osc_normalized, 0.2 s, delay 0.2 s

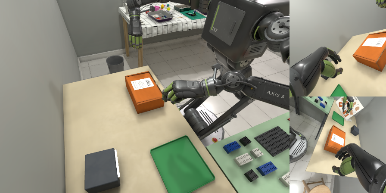R 438 -253 972, -1 -5 -100, 23 97 -5, 31, tips 15 24 125, 21 70 126, 4 70 126, -13 70 122, -28 73 109. L 452 210 972, 37 -20 -91, -79 44 -42, 19, tips 15 -30 125, 24 -64 126, 6 -64 126, -10 -40 66, -22 -39 60. Base. Camera 683 554 1415, -23 -65 -73, -94 33 1

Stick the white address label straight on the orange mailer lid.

done
